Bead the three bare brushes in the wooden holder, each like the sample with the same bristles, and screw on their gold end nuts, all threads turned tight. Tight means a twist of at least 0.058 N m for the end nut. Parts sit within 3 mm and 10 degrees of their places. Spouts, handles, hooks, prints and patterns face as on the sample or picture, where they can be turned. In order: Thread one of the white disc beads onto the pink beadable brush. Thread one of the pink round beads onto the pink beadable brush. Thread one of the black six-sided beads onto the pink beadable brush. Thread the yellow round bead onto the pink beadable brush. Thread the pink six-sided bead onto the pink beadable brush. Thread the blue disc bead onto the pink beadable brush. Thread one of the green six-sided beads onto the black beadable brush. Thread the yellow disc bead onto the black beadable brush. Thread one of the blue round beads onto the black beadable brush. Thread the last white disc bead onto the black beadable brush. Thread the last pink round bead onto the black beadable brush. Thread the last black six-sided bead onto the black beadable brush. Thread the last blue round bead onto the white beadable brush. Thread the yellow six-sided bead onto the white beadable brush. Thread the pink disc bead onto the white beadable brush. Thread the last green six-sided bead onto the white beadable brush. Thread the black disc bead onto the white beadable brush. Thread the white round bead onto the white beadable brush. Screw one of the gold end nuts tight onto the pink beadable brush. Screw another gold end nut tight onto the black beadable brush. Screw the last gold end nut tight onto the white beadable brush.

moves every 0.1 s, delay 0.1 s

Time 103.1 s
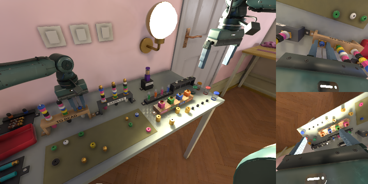C536 R577547357500600500404500472110e605500288 L433595346500600499414500449028e399532280

L515490476501499500500
L521489466500497500500
L525496459500493500500e487490487
L528506457500490500500e491492490
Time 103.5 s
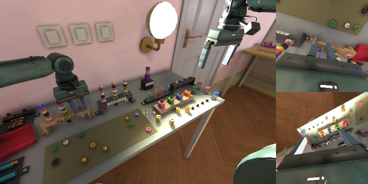C536 R577547357500600500404500472110e605500288 L440591335500600500416500446028e394528275

L528512456500488500500e493497493
L528515457499488500500e496498496
L524520461499488499500
L521524468499490499500
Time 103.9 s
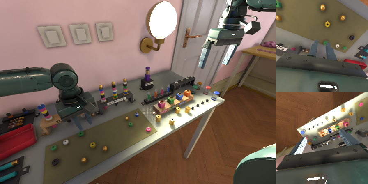C536 R577546357500600500404500472110e605500288 L451596317499600500426500433028e392526273

L513523480500493500500
L506519491500497500500
L501510498
L500504500
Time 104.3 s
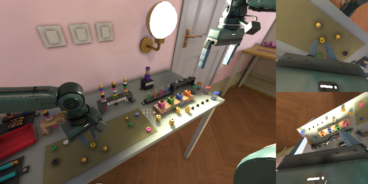C536 R577546357500600500404500472110e604500288 L455604310500600500432500427028e392529274

hold
hold
L500503500
L500507500500501500500
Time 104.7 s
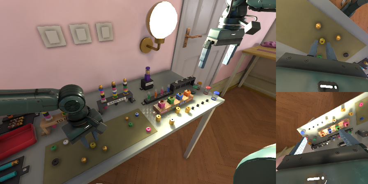C536 R577546357500600500404500472110e604500288 L455605309500600500431500427028e392530274

L500511499500502500500
L500512500500502500500
L500510500
L500508500
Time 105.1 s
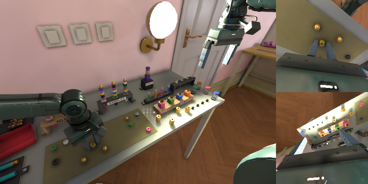C536 R577546357500600500404500472110e604500288 L455609309500600500430500429028e392532275

L500505500
hold
hold
L500500500500500500473
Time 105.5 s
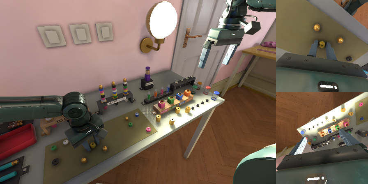C536 R577546357500600500404500472110e604500288 L455611309500600500430500429028e393533275

hold
hold
hold
hold
